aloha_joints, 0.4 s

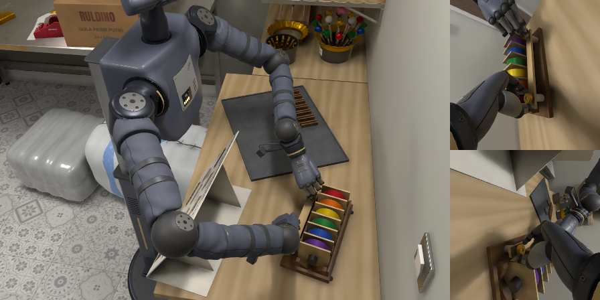R joints 75 52 -111 91 134 -40 -129, 478 -180 79, 37 25 -90, -58 82 -1, 13, tips 16 27 125, 15 67 125, 6 44 74, -10 40 65, -21 39 60. L joints 49 31 -84 105 20 -51 11, 501 20 78, 40 17 -90, -39 92 0, 11, tips 15 -29 125, 15 -67 126, 7 -44 74, -10 -40 65, -21 -39 59. Torso joints 844. Base. Camera 569 -931 1170, -25 67 -69, 95 31 -4
[0.857, 0.544, -1.462, 1.825, 0.357, -0.884, 0.187, 0.12, 0.015, -0.029, 0.125, 0.015, -0.067, 0.126, 0.007, -0.044, 0.074, -0.010, -0.040, 0.065, -0.021, -0.039, 0.059, 1.308, 0.907, -1.942, 1.589, 2.337, -0.707, -2.246, 0.14, 0.016, 0.027, 0.125, 0.015, 0.067, 0.125, 0.006, 0.044, 0.074, -0.010, 0.040, 0.065, -0.021, 0.039, 0.060, 0.844, 0.000, 0.000, 0.000]

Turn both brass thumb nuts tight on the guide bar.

[0.894, 0.574, -1.496, 1.819, 0.444, -0.788, 0.073, 0.00, 0.017, -0.050, 0.117, 0.018, -0.047, 0.119, 0.006, -0.044, 0.071, -0.010, -0.040, 0.063, -0.021, -0.040, 0.057, 1.302, 0.924, -1.943, 1.623, 2.318, -0.647, -2.187, 0.15, 0.015, 0.023, 0.124, 0.015, 0.061, 0.125, 0.006, 0.044, 0.074, -0.010, 0.041, 0.066, -0.021, 0.039, 0.060, 0.844, 0.000, 0.000, 0.000]
